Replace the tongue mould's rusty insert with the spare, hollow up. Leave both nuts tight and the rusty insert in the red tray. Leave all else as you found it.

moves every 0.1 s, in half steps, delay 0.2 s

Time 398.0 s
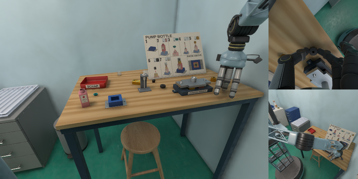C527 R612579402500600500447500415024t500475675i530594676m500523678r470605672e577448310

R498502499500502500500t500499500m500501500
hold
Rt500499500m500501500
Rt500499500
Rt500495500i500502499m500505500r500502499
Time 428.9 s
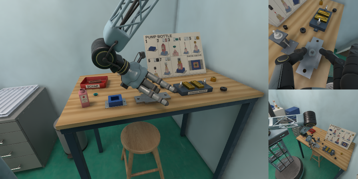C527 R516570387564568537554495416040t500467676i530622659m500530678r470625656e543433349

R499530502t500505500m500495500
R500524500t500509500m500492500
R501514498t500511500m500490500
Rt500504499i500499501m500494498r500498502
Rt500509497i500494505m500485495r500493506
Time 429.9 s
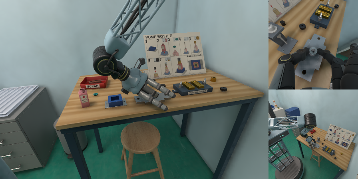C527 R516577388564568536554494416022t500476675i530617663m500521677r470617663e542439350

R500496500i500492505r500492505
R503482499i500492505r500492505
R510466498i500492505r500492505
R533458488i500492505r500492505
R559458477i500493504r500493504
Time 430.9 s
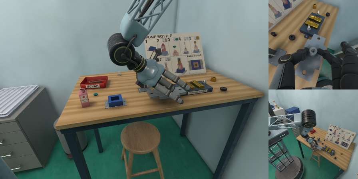C527 R538566381564568535553494415022t500476675i530597676m500521677r470597676e557421334

R596472560500502500500
R581472586
R566474597
R550480588
R537488567
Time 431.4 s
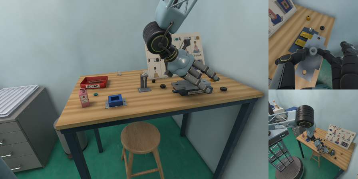C527 R565559395564568535552494415022t500476675i530597676m500521677r470597676e560412328

R522504540
R509518519
R500516504
hold
hold
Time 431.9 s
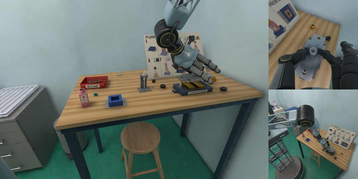C527 R573560408564568534552494415022t500476675i530597676m500521677r470597676e559415330

hold
R498498499
hold
R498498499
R498498499
hold
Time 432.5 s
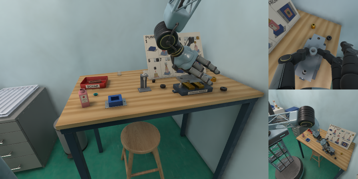C527 R572560409564568535552494415022t500476675i530597676m500521677r470597676e559416330

hold
R499508497
R501520498502498501500
R501526498
R501522498
R499520497
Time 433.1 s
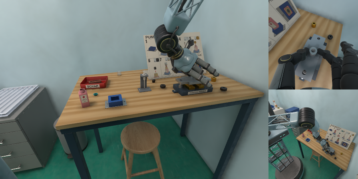C527 R573565409564568536553495415022t500476675i530597676m500521677r470597676e560419330

R498518499
R498510499
R499508497500500500500
hold
hold
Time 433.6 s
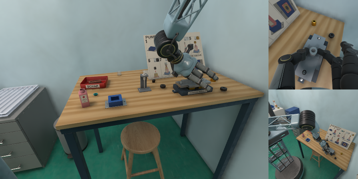C527 R573568408564568536553495415022t500476675i530597676m500521677r470597676e560422331

Rt500508498m500487496
R498504499t500501500m500499500
Rt500499500m500501500
hold
R501502498t500499500
Rt500498500m500500499
Rt500494500i500502499m500504500r500502499
Rt500492500i500514492m500507500r500514492
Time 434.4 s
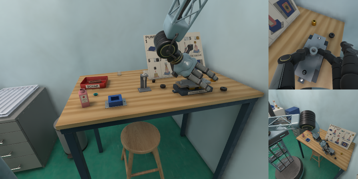C527 R573568408564568536553495415026t500475675i530597676m500524678r470597676e560423331

Rt500491500i500520487r500520487
Rt500492500i500520486r500520487
R500490500t500493500i500514490r500514490
R503470499497500501500t500495501i500509493r500509493
R514458497492496510500t500502501i500506495m500499501r500505495
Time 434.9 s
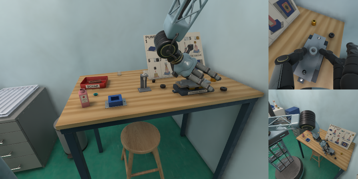C527 R573568408564568536553495415041t500466675i530617663m500530678r470617663e560422331

R530460495484492522500t500504500i500502498m500494499r500502498
R538472492482490527500t500501500m500499500r500502498
R533486494483490525500t500502500i500503497
R528494496486490522500t500504499i500503497m500496499
R525498497487492521500t500510498i500499500m500487496r500499500
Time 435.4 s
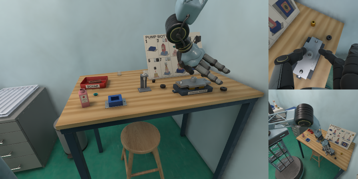C527 R578560407551580531559494419039t500465676i530622660m500528678r470621660e562407323

R526498496488492519500t500502500i500503497m500501500r500503497
R526498496486492518500i500505496r500505496
R526496496486490518500i500505496r500508493
R525496497487486516500i500505496r500505496
R526498496488484512500i500502498m500502501
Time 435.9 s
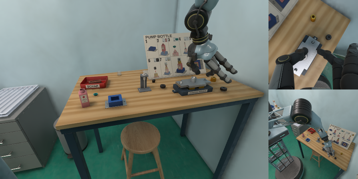C527 R584560406535590525565495424032t500470675i530620661m500525677r470620661e561403322

R524500495488484512500e545534456
R523500497488482514500i500502498e548544453
R526500496488482514500e542546457
R523500497488480512500
R526500496490468509500
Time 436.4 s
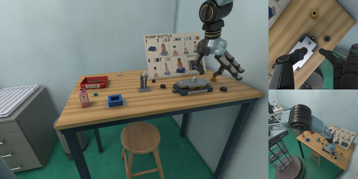C527 R591559405518597516577496436038t500469676i530622659m500530678r470624657e572412311

R528498495491456507500
R531500493489450506500e530558465
R530500495490442502500e536580455
R532502496491434501500e537600448
R535500493491432501500e523582466
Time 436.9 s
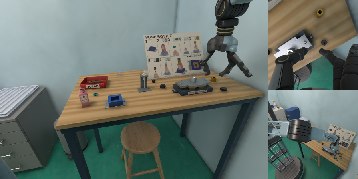C527 R599559404506599510595497469038t500469676i530622659m500530678r470624657e581428301

R535500493491432501500e508552486
R531500498494434500500e503542497
R530508495492434499500
R531520493492438499500
R521542496494452500500
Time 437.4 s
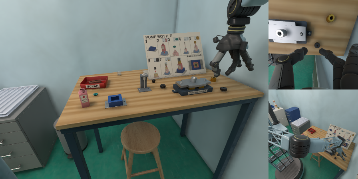C527 R607559403501600504595498532038t500469676i530622659m500530678r470624657e584444297

R513556499496470500500
R506554500498486499500
R502538501
R501516498501500498500
R501504498
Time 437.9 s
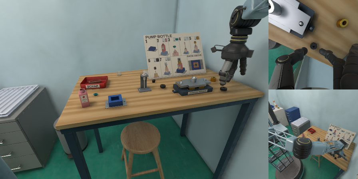C527 R612571402500600500579500561038t500469676i530622659m500530678r470624657e581454301

hold
hold
R500514500
R499528502500498500500t500501500i500502498m500498500
R499532502t500504500m500495500
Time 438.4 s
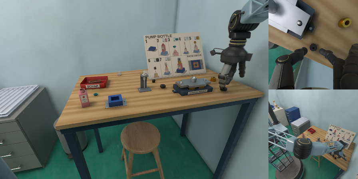C527 R612574402500600500579500561038t500469676i530622659m500530678r470624657e581455302

R499524502m500495500
R500514500t500504500i500503497m500495500
Rt500504500m500495500
Rt500504500m500495500
Rt500502499i500503497m500495498r500499501
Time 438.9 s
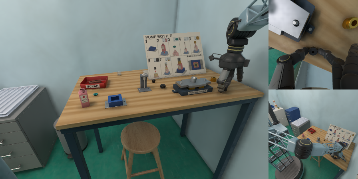C527 R612579402500600500579500562028t500473676i530621660m500524679r470624657e580459303

Rt500505498i500499500m500490496r500495504
Rt500508497i500495504m500485494r500493506
R499496497t500509497i500493505m500487495r500493506
R498482499t500510497i500494504m500486495r500492506
R497466501i500496503m500487496r500492506
R484444508500494500500r500492506
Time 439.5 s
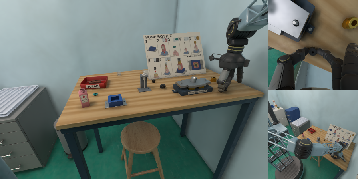C527 R612579402500600500579500562025t500473675i530611668m500522677r470618663e580458303

R467430517500488500500i500502499r500492505
R442434530500478500500i500501499m500486495r500493505
R422450541499470502500r500496502
R425470540499472502500r500496502
R441486532500478500500i500497502r500501499
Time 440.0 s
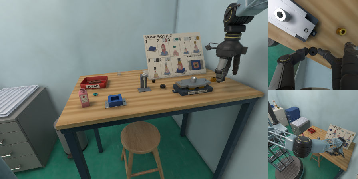C527 R605565406501600501573499569025t500474675i530608670m500523678r470607671e581449302

R465506516500486500500i500495503
R484520506499494502500
R495518502
hold
Ri500498501
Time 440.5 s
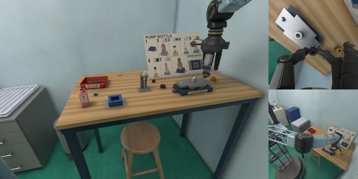C527 R591563413500600500559500581025t500474675i530604673m500523678r470603674e579448308

hold
hold
hold
Ri500498501
R502498501
hold
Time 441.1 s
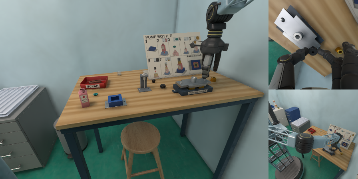C527 R591564413500600500559500581025t500474675i530602674m500523678r470603673e579448307

hold
hold
R497506497
R495512496
R496514498
R500512500501504498500
